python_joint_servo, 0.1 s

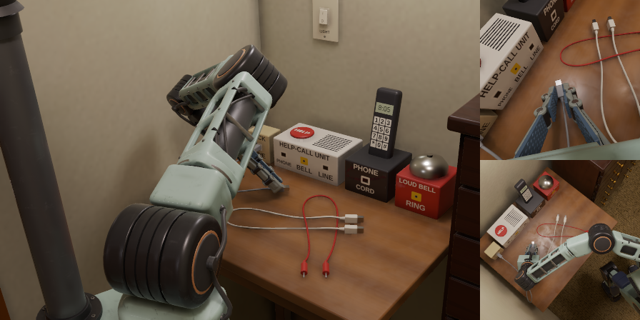R joints -41 74 53 65 91 -88 129, 443 496 37, 54 -30 -79, -47 -88 0, 14. Torso joints 328. Camera -122 -553 707, 37 81 -46, 89 -45 -7
arm.servo_j([-0.710, 1.289, 0.922, 1.134, 1.592, -1.545, 2.244])
arm.gripper.move(0.014)
torso.move(0.328)

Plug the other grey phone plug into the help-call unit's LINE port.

arm.servo_j([-0.641, 1.188, 0.951, 1.279, 1.590, -1.517, 2.209])
arm.gripper.move(0.008)
